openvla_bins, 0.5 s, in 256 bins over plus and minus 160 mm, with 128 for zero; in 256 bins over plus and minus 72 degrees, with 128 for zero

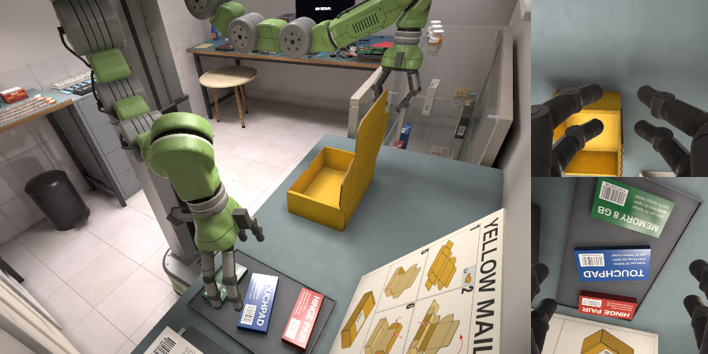R -45 160 519, 25 79 56, 23 -61 76, 125, tips 19 -71 147, 18 70 147, -18 71 147, -18 -70 146. L 343 -198 781, 0 86 51, 84 28 -47, 30, tips 18 23 147, 18 -23 147, -18 -23 147, -18 23 146. Base. Camera 544, -10 -79 -61

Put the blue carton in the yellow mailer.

151 177 150 131 121 136 232 128 131 129 128 124 129 128 124 129 128 133 129 129 129 127 128 128 128 61 128 128 128 128 128 128 128 128 128 128 128 128 128 128 128
